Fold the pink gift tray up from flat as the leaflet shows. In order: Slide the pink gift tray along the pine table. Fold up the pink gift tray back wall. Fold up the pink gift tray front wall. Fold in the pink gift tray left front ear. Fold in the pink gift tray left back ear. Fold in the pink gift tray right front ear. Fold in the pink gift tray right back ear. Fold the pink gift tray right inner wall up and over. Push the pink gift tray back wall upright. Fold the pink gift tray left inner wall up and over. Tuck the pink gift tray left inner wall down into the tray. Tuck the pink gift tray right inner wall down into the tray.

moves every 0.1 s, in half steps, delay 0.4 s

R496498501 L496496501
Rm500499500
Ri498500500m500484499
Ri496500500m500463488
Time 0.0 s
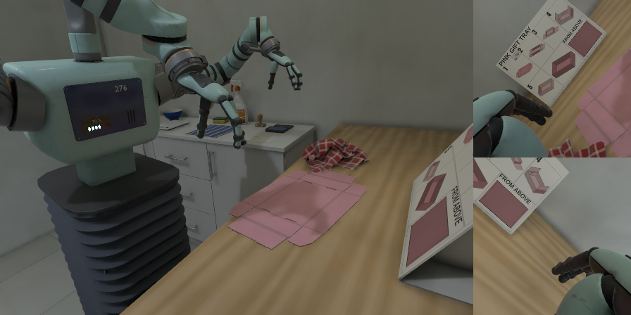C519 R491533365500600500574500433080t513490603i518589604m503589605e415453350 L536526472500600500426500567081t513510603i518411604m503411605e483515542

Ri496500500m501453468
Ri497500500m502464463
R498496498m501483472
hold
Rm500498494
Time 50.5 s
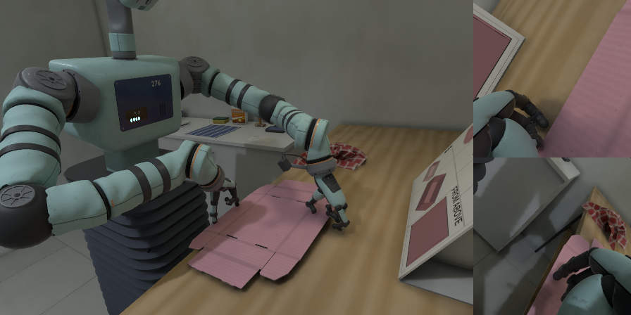C519 R487593403501600501560499580054t513493603i513583605m505537562e421547334 L544594385483596522440472575030t513490591i513432591m505463562e527542467

R498500500i500494501 L484498512
R500490498i500493501 L489498508
R505480493 Lm500501500
R517472475500504500500t500498501i500496501
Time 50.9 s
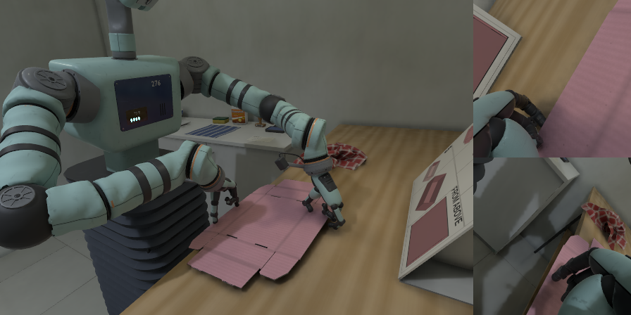C519 R488593403501600501560498580054t513493603i513582605m505537562e421548334 L541594387482596523440471575029t513489591i513432591m505463562e527542470

R532468455500508500500t500496501i500509499
R545476437500512500500i500513498e503480492
R554488427500512500500e506488497
R556500427500510500500i500505498e510494503
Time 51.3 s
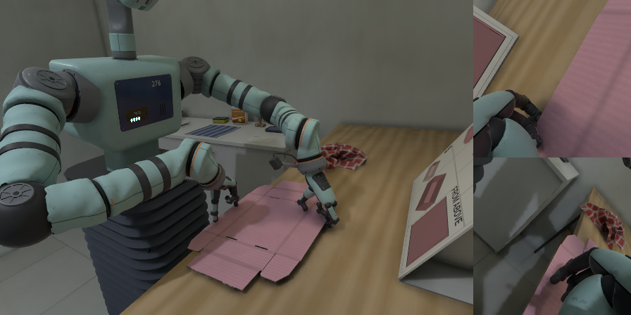C519 R489591402501600501561498579050t513494603i513576606m505537562e421545333 L539594388483596522440472575029t513489591i513432591m505463562e528543471

R552508438500510498500
R533516463 L498496502
R516520484
R505518495
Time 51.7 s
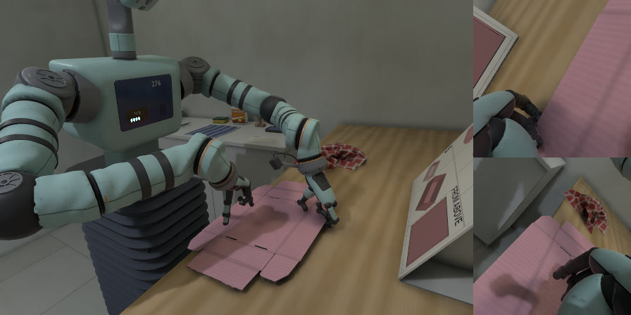C519 R499587387501600502567498574059t513490603i513587605m505537562e422541332 L539594388483596522440472575029t513489591i513432591m505464562e527543471

R500514500498500500500i500504499
R498512500i500505498
R498510502 L498494500498500498500
Ri499504498 L496488501493500495500
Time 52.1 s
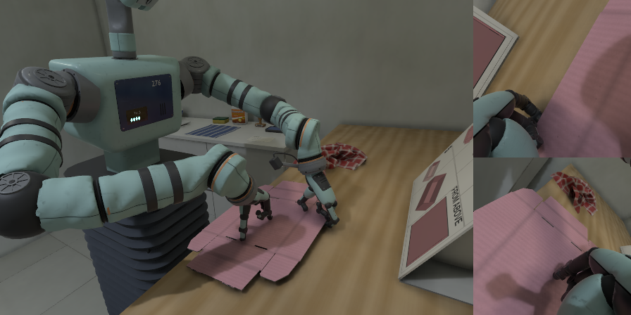C519 R506591380501600502569498572058t513490603i513585605m505537562e424543333 L539594388482596522440472575029t513489591i513432591m505464562e527543471

Ri499505498 L492480501491500493500
Ri499506498 L487474506493500495500
L483472511493500495500
Ri500506498 L480472513
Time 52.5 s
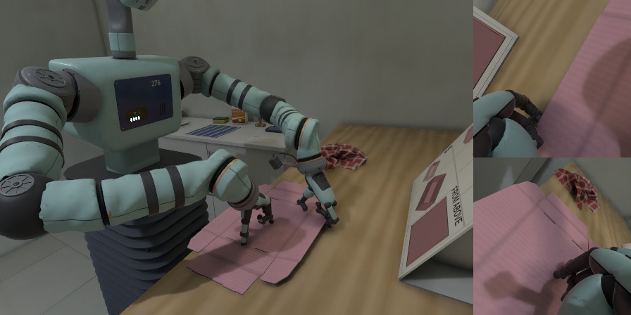C519 R506593380501600501569498572060t513489603i513586605m505537562e424543334 L539593388483596521439473575029t513489591i513431592m505464562e528543472

L478476515495500497500i501503499
Rt500502500 L476482516495500497500
R496506501 L474486518495500497500i501504499
Rt499503501i500501500 L473490520495500497500i501504499
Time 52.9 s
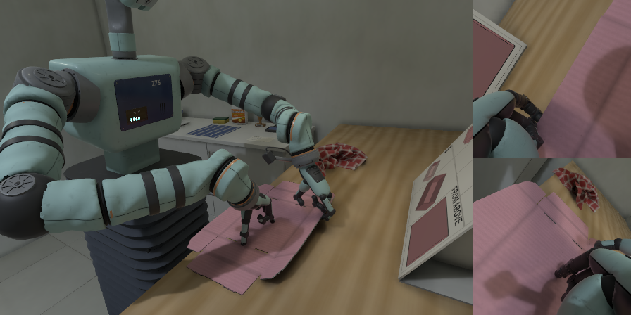C519 R506593380501600501569499572062t513488603i512590603m505537562e424543334 L537589389487598515438480576030t513489591i512429592m505464562e529542476

Rt499504501i500499500 L471496520495502497500
Rt500505501 L474502518497502496500i501504499
Rt500507502i500498501 L476506516497500496500
Rt500508502 L478510515495500497500
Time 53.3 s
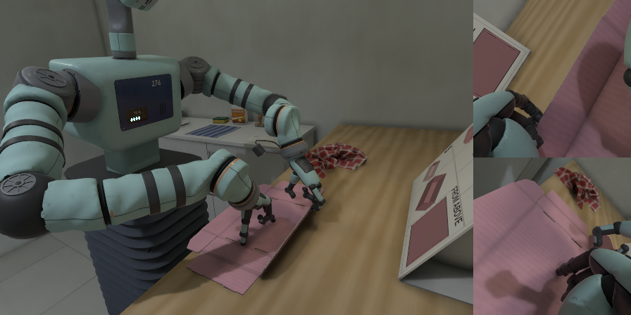C519 R506593380501600501569499572064t513488602i513592603m505537562e424543334 L532585393490599512437485576030t513489591i513430591m505464562e530543481

Rt500509502i500497501 L482514513495500497500m500499501
L486516512497500496500
Ri499496501 L487510510497500496500
Rt499508501 L495486507495500497500i500501501
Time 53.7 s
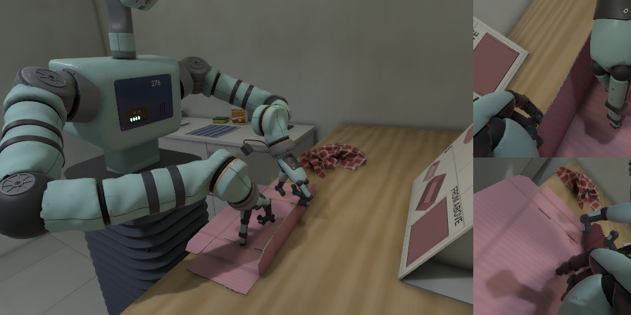C519 R506593379500600500569499572064t513487602i513592603m505537562e424543334 L527586396493599508437489577029t513489591i513432590m505464562e530545485

Rt499507501 L497462505491502495500
Ri500497502 L491456509484500488500
Ri500497501 L478466517479500483500
L457484522479498483500i500499500
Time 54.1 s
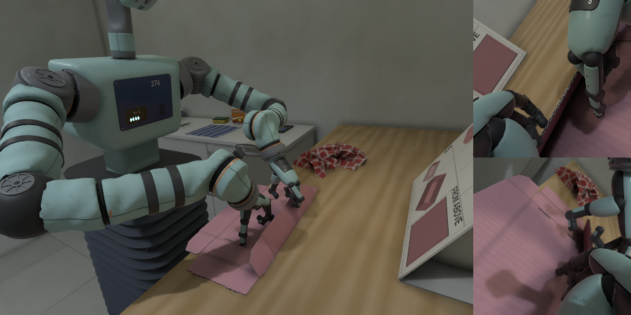C519 R506593379500600500569500572062t513488602i513590603m505537562e424543334 L524588398497600505437494577029t513489591i513432590m505463563e529547487

Rt499506501i500497501 L439500527481496483500
L434506530481496483500
L432506530482496484500
Ri501499500 L432506530482496484500
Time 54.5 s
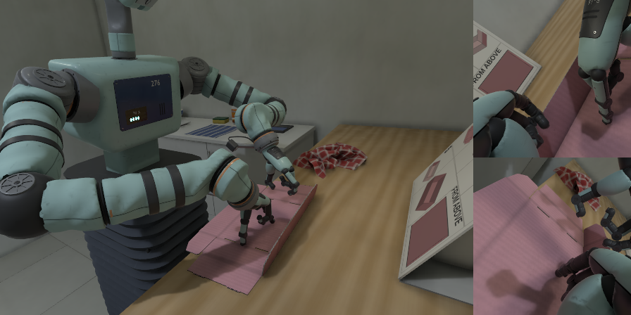C519 R506593379500600500569499572061t513489602i513588604m505537562e424543333 L520580400506599492437510577029t513489591i513433591m505463563e529549492

L435510528479496483500e459550512
L445526522481496483500e468538513
Rt498507501 L456536517484498486500
Ri501500500 L475524510
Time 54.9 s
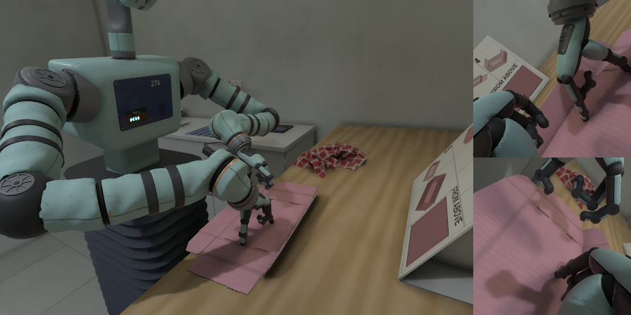C519 R506593379501600501569499572061t513489602i512588604m505537562e424543334 L506581406519596478437529572029t513489591i513432591m505463563e520561496

hold
Ri500501500 L500500502
hold
hold
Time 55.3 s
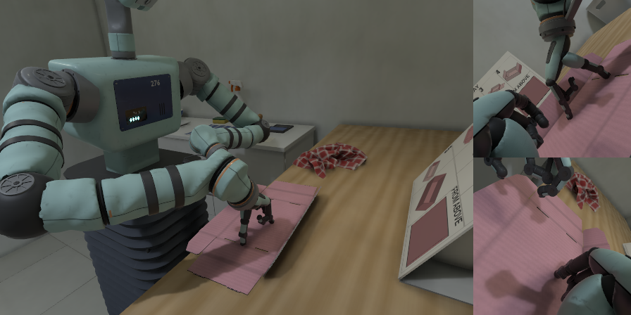C519 R506593379501600501569499572061t513489602i513588604m505537562e424543334 L495587410530589466440545566029t513489591i513432591m505463563e514568499

hold
L502498500
hold
hold
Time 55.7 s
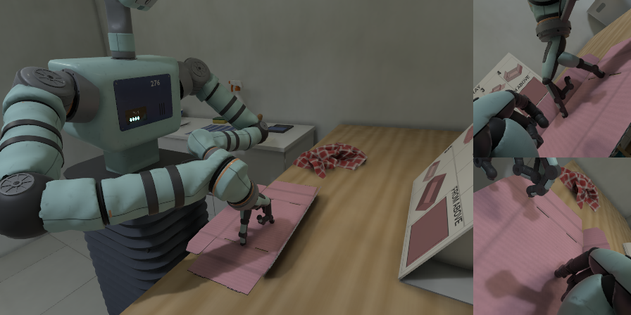C519 R506593379501600500570499572061t513489602i513589604m505537562e424543334 L495587410530589467440545566029t513489591i513432591m505463563e514568499

hold
hold
hold
hold
hold
hold
hold
hold
hold
Ri501498501
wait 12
Ri500498501
hold
hold
hold
hold
hold
R501506504500500500500 L489504506500492500500
R501506504498500502500 L479512507502486502500
R498508502496500503500t498506501 L480524505502490502500
R498508502 L488532500
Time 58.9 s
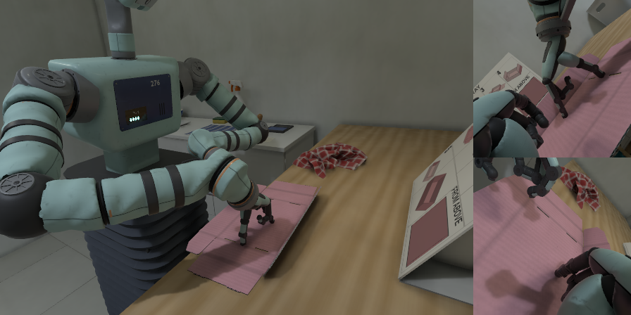C519 R506593379501600500570499572061t513489602i513589604m505537562e424543334 L495587410530589467440545566029t513489591i513432591m505463563e514568499

R501508504498498502500i501496502 L497530494498500498500e503498493
Ri501495502 L505524491
L516512488
R498508502t499505501 L522500485
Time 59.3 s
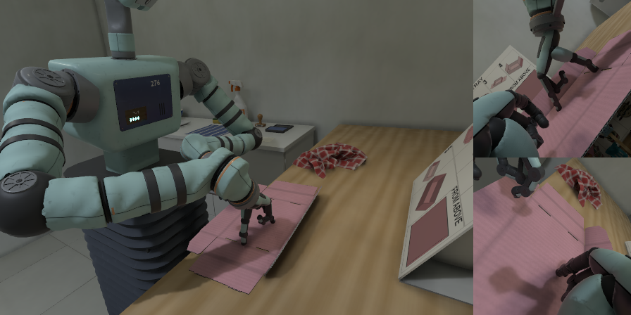C519 R506593379500600499570501572060t512491602i512591603m505537562e425543334 L491592411532590470435544562029t513489591i513432591m505463563e508574498

Ri501494502 L517486489503500504500
Ri502494502 L508476497507500507500
Rt500505501 L506470499509498509500e500500488
Ri502493503 L510468499509496509500e500500486
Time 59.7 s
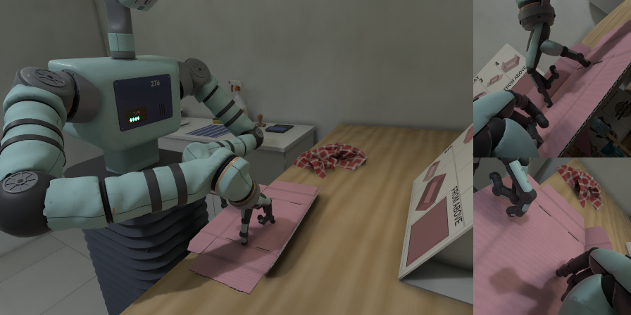C519 R506593379499600499569501572060t512491602i512591603m505537562e425543334 L494596408532589469436545562029t513489591i513432591m505463563e510572496

L514468496507498507500t500500499
R498508502498500502500t500504501i502492503 L517470493505500505500t499500499
Ri502491503 L521472493505500503500
L523476493503500504500
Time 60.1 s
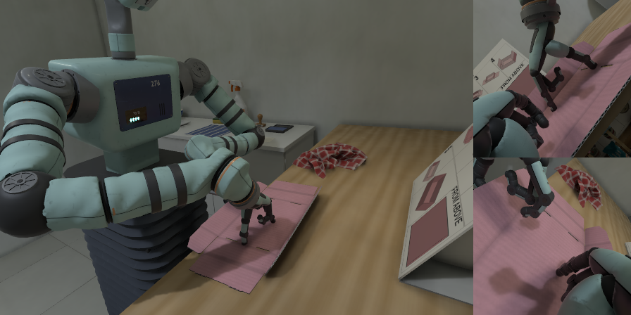C519 R506593379499600499569501572060t512491603i512591603m505537562e425543334 L496591407527593475432537564030t513490591i513432591m505463563e510572494

L527482492503500506500t498499499
Ri502491503 L529488490t498498499e519480493
Rt500504501 L531492489505500503500e521478493
Ri502490503 L531496489505500503500t498498499e520480495
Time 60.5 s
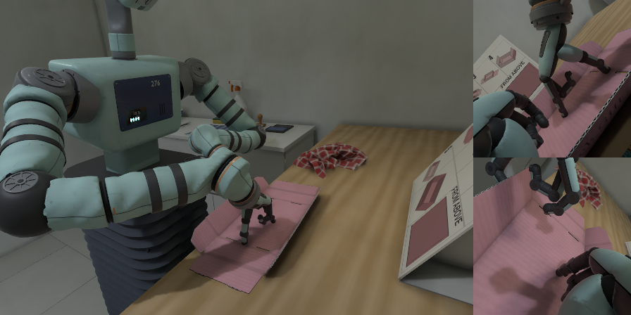C519 R506593380499600499570501572060t512491603i512591603m505537562e426543334 L500586405524594478431533565031t514491591i513432591m505463563e512570492

L531502489503500504500e518482497
Rt501504501 L529508492505500503500e516484500
Ri503489504 L525510492505500503500t498499499e514486500
L521510495503500504500e510488503
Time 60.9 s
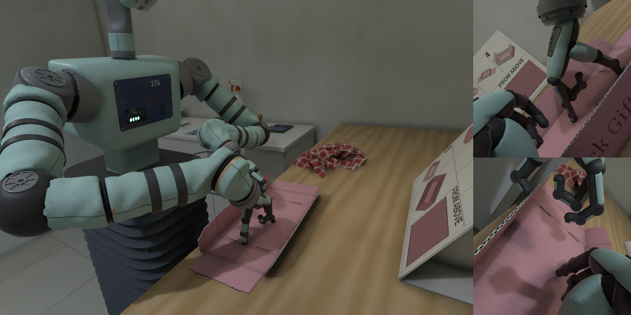C519 R506593380499600499570501572060t512491603i512590603m505537562e426543334 L507584403521596480430529565030t513490591i513432591m505463563e516567491

L518512497503500504500e508490503
L514508500503500504500
L499484504500502500500
Ri502490503 L487458510500506498500
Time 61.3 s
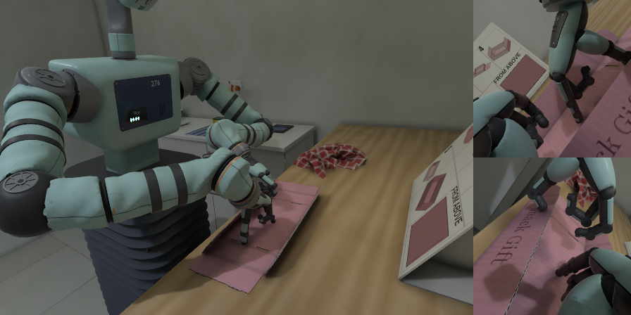C519 R507593380499600499570501572060t513491603i513590604m505537562e425543334 L512586401518597483429525566029t512489590i513432591m505463563e518564491

L475448520502514502500t500501500
L472452530507524505500e523474517
R496506503 L488472540507528505500e532460542
R496504503497500505500 L505492546507530505500t501501500e530456566
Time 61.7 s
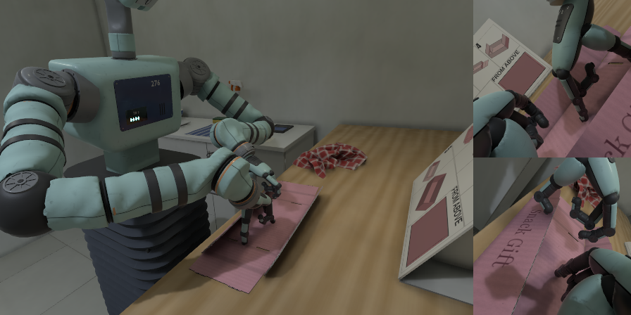C519 R507593380500600499570501572060t513490603i513589604m505537562e425543334 L512583402517597484430523568028t512489590i513432591m505463563e519563491

R500504500 L511498549507532503500e525452577
R504504497496500503500 L511498549504532501500
R505506493496502503500 L511498549504532501500
R509506491496504503500t500499500i499491502 L513498547507532503500
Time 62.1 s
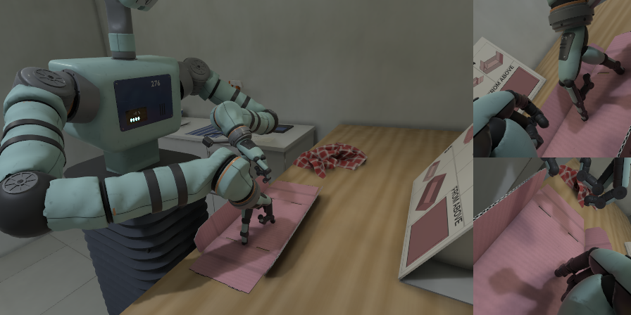C519 R507593380499600499570501572058t513492603i513589604m505537562e426543334 L509577410511598486444518581029t512489590i513432591m505463563e525556500

R514506488496504503500t499496500i499492502 L515500546507532503500
R516508486498506502500 L515502546505532503500
R512508488i498494501 L513500545505532503500
R509508491496504503500t500499500i497495501 L513500545504532501500
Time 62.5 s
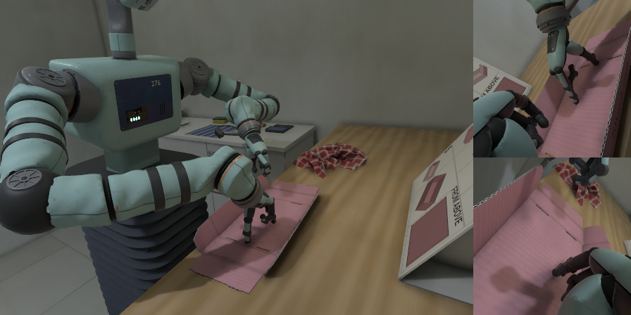C519 R508592379499600499571502571055t513494604i517587605m505537562e427542334 L512577421507599487466514593030t513490591i513432591m505463563e528544517

R505508493i496496500 L513500547504532501500
Ri495497500 L513500547507532503500
L515500546507530503500
Ri495496500 L514498542504528501500
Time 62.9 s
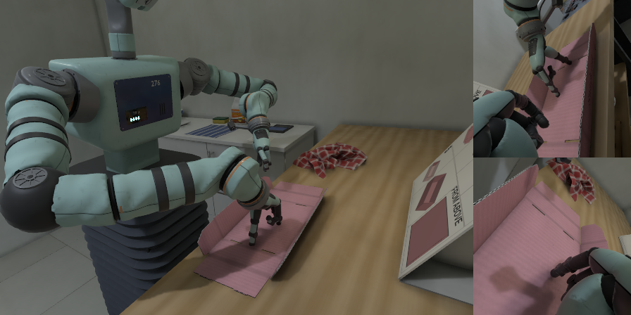C519 R511592377499600500572501569058t513490603i517585605m505537562e428542335 L515577431503599489490511599030t513490591i513432591m505463563e527532531

Ri495495500 L508498525502518502500
Ri495494501
Ri496493501
Ri497492502
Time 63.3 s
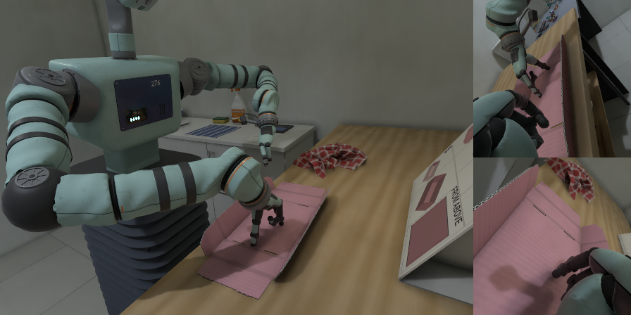C519 R512592377499600499572501569059t513490603i515586605m505537562e429542335 L518578442500600493512507599030t513490591i513432591m505463563e524519539

Ri498491502
Ri498490502
Ri499489502 L498498498
L497498496
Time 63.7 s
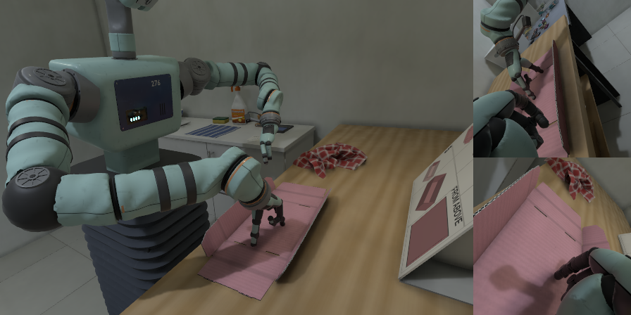C519 R512592377499600499572501569059t513490603i512585605m505537562e429542335 L518578443499600493515507599030t513490591i513432591m505463563e524518539

Ri499489502
L498498498
hold
Ri500489502
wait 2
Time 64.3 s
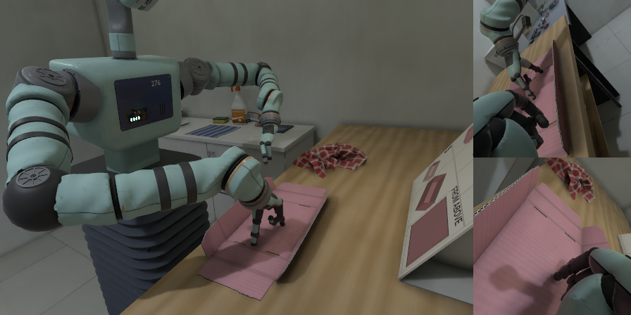C519 R512592377499600499573501569058t513490603i512584605m505537562e429542335 L518578442499600493515507599030t513490591i513432591m505463563e524519539

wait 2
Ri500489502
L494500501500498500500t501504503i499495504
L484508504500494500500t500509509i500493509
L483520507500492498500
Ri500489502 L491534507i500495505
L499542504
L502544500
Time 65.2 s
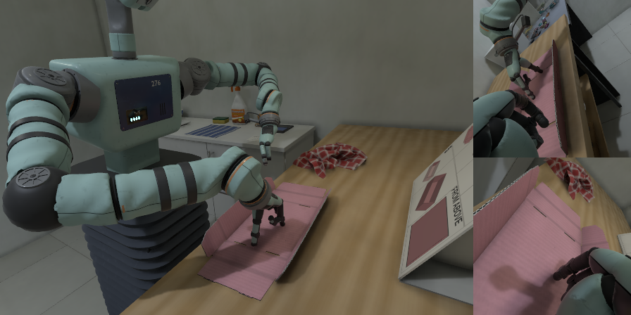C519 R512592377499600499573501569058t513490603i512584605m505537562e429542335 L516579443499600493513507599035t513493594i512427596m505463563e524519539

L513534492
L535514477
Ri501489502 L545498461
L539484448
